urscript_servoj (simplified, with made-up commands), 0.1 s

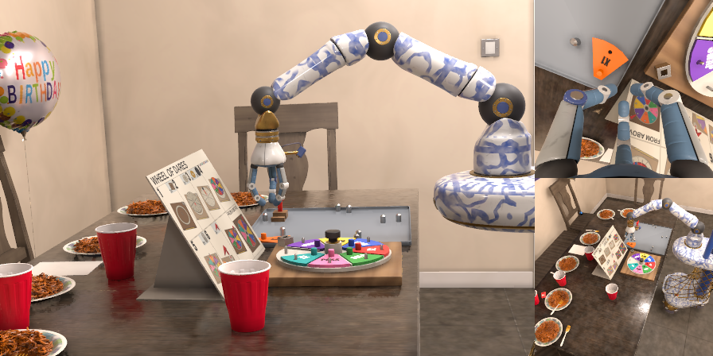R joints 4 53 17 69 -16 59 -72, 641 62 886, 0 0 -100, 6 100 0, 23, tips 0 -20 146, 17 10 147, -17 10 147. Torso joints 539. Base. Camera 304 2194 1292, 16 -97 -16, -99 -15 -5
servoj([0.0625, 0.9328, 0.3014, 1.2083, -0.2771, 1.0363, -1.2506])
rq_move(213)
set_thumb([0.000, -0.020, 0.146])
set_index([0.017, 0.010, 0.147])
set_middle([-0.017, 0.010, 0.147])
set_torso([0.539])
set_base([0.000, 0.000, 0.0000])

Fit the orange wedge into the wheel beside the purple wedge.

servoj([0.1310, 1.0395, 0.3394, 1.0930, -0.3307, 1.0590, -1.5192])
set_thumb([0.000, -0.019, 0.146])
